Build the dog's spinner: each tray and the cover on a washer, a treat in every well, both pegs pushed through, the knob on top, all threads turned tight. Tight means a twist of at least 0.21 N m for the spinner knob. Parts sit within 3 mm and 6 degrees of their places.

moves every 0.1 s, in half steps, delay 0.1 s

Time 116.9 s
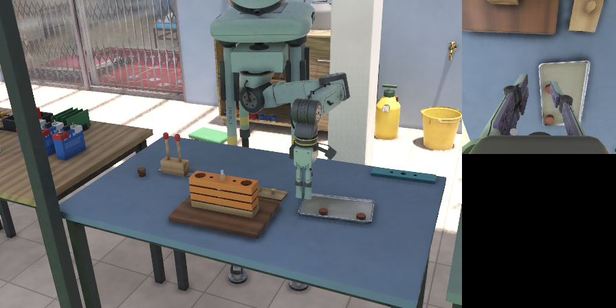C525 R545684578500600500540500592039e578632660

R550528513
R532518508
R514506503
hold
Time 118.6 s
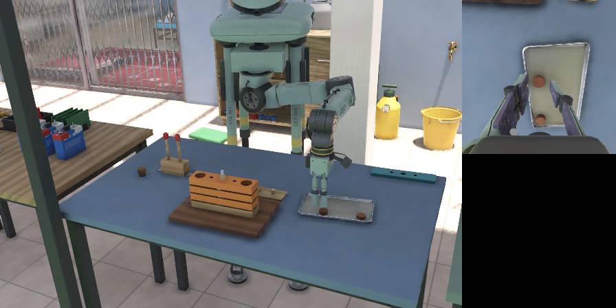C525 R555693580500600500540500592039e585637665

R500536500
R500522500e502504501
R500510500
hold
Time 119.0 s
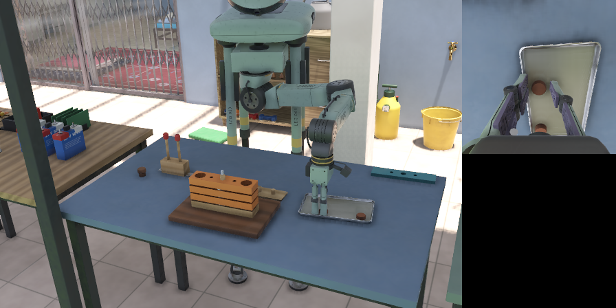C525 R555700580500600500540500592039e586640665

hold
R500500500500500500483
hold
hold
hold
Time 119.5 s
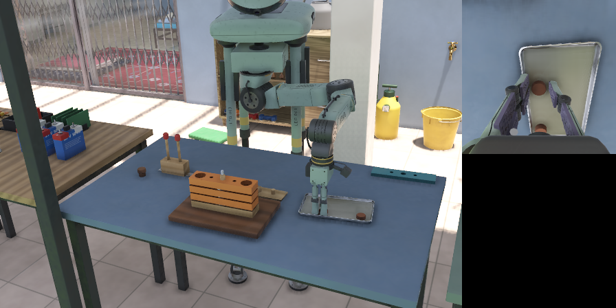C525 R555700580500600500540500592032e586640665

hold
hold
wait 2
R500482500
R496462500
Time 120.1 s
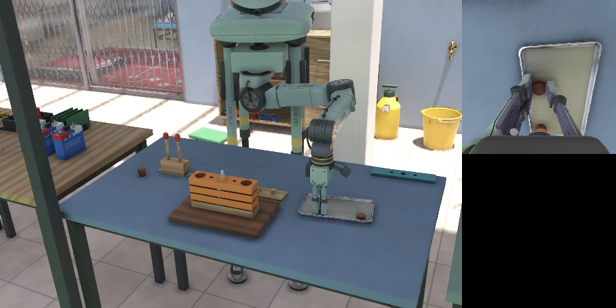C525 R555700580500600500540500592024e586640665

R478438499
R453422499e478460486
R430420499e468454478
R414428499e461458472
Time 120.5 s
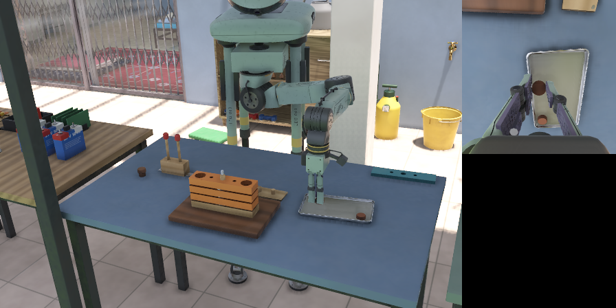C525 R550688580500600500540500592024e583635664

R407438500e457466470
R403442498e454468468
R402446500502502501500e450470466
R398448499e446472466
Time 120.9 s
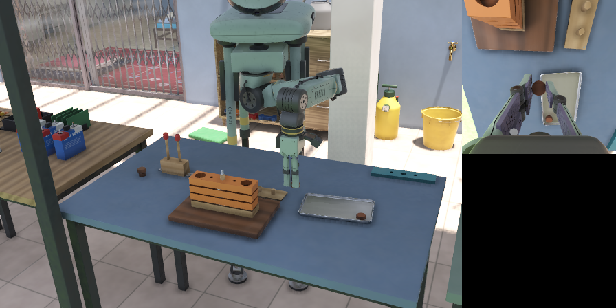C525 R531674580501600500540500592024e574627658

R396454498e441474466
R394460498e437478466
R403478498e444488470
R418498501e453498473
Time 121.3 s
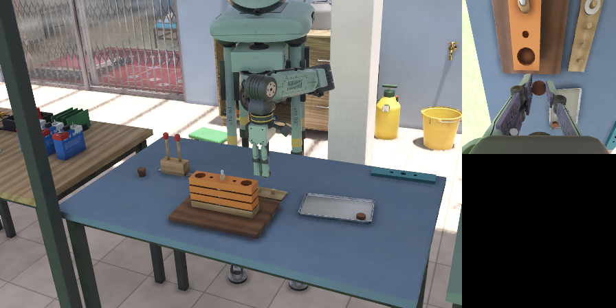C525 R509664580500600500540500591024e562621651

R448514499e475504484
R478520499
R496514500499502502500
R500506500
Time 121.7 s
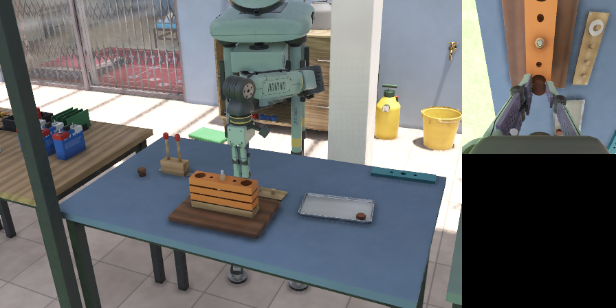C525 R497665580500600501540499591024e555621647

hold
hold
R500512500
R500524500
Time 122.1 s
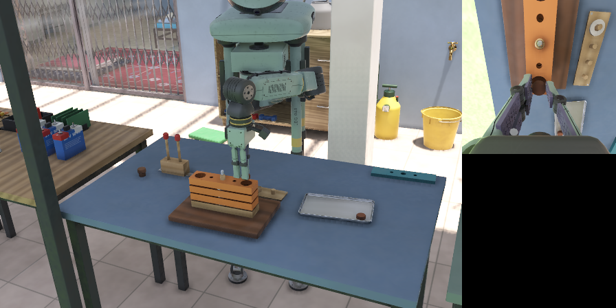C525 R497666580500600500541500591024e555622647

R501526498
R501522498
R500514500
R500506500500500500522
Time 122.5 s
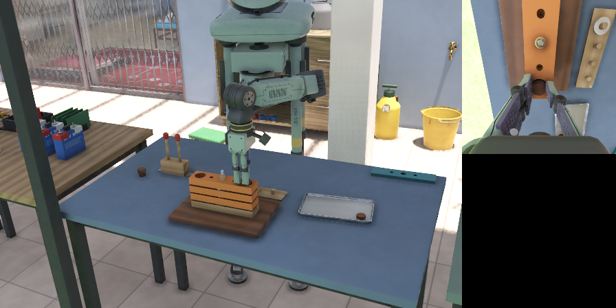C525 R497671580500600500541500591024e557624646

hold
hold
hold
hold
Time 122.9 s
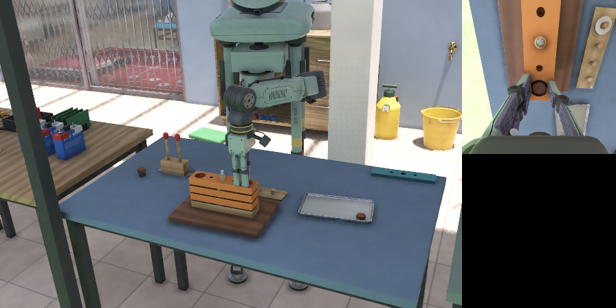C525 R497671580500600500541500591035e557625646

hold
hold
hold
R502484501
R507466499
